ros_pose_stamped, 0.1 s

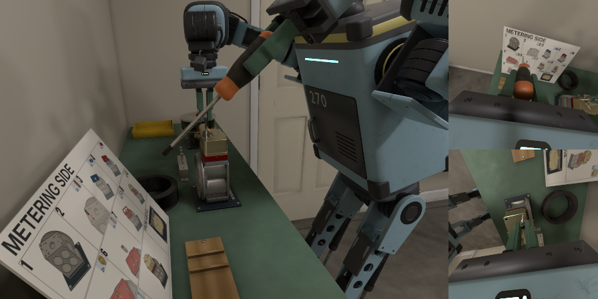R 459 24 1106, 1 0 -100, 100 1 1, 10. L 443 363 1253, 73 0 -68, 0 -100 0, 29. Base. Camera 556 735 1276, -19 -92 -35, -98 21 -3
right_pose: {position: {x: 0.4595, y: 0.0239, z: 1.1056}, orientation: {x: 0.704, y: 0.710, z: 0.002, w: 0.005}}
right_gripper: {position: 0.0095}
left_pose: {position: {x: 0.4426, y: 0.3634, z: 1.2527}, orientation: {x: -0.916, y: -0.002, z: -0.401, w: 0.000}}
left_gripper: {position: 0.0289}
base: {forward: 0.0000, left: 0.0000, turn_left: 0.000}

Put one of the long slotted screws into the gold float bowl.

right_pose: {position: {x: 0.4595, y: 0.0239, z: 1.1006}, orientation: {x: 0.704, y: 0.710, z: 0.002, w: 0.005}}
right_gripper: {position: 0.0001}
left_pose: {position: {x: 0.4425, y: 0.3634, z: 1.2529}, orientation: {x: -0.916, y: -0.003, z: -0.401, w: 0.000}}
left_gripper: {position: 0.0111}
base: {forward: 0.0001, left: 0.0001, turn_left: 0.000}
